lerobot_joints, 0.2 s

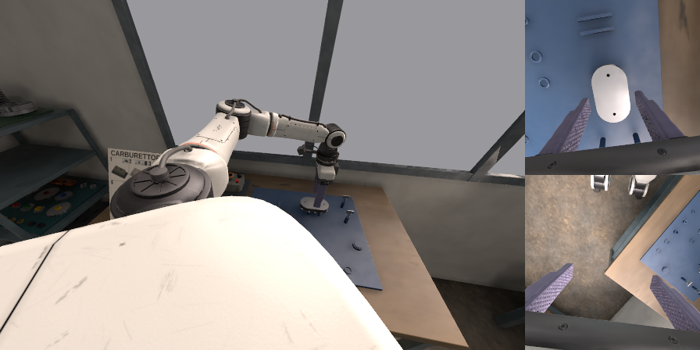R joints 132 5 -104 69 132 -97 61, 441 5 423, 0 0 -100, 0 100 0, 128. L joints 87 69 -100 82 90 -77 -16, 470 475 94, 0 0 -100, 49 87 1, 74. Torso joints 386. Base. Head 70 38. Camera 100 81 588, 27 74 -61, 94 -34 0
{"right_j1.pos": 131.5, "right_j2.pos": 4.9, "right_j3.pos": -104.1, "right_j4.pos": 68.9, "right_j5.pos": 131.8, "right_j6.pos": -96.7, "right_j7.pos": 61.3, "right_grip.pos": 100, "left_j1.pos": 86.9, "left_j2.pos": 68.8, "left_j3.pos": -100.1, "left_j4.pos": 82.4, "left_j5.pos": 90.3, "left_j6.pos": -76.8, "left_j7.pos": -15.8, "left_grip.pos": 58, "t1.pos": 386.2, "forward.pos": 0.0, "left.pos": 0.0, "turn_left.pos": 0.0, "pan.pos": 69.9, "tilt.pos": 37.9}

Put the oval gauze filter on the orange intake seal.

{"right_j1.pos": 131.5, "right_j2.pos": 4.8, "right_j3.pos": -104.1, "right_j4.pos": 68.9, "right_j5.pos": 131.9, "right_j6.pos": -96.8, "right_j7.pos": 61.3, "right_grip.pos": 100, "left_j1.pos": 86.6, "left_j2.pos": 68.8, "left_j3.pos": -100.1, "left_j4.pos": 82.4, "left_j5.pos": 90.3, "left_j6.pos": -76.5, "left_j7.pos": -15.8, "left_grip.pos": 58, "t1.pos": 386.2, "forward.pos": 0.0, "left.pos": 0.0, "turn_left.pos": 0.0, "pan.pos": 69.8, "tilt.pos": 38.0}
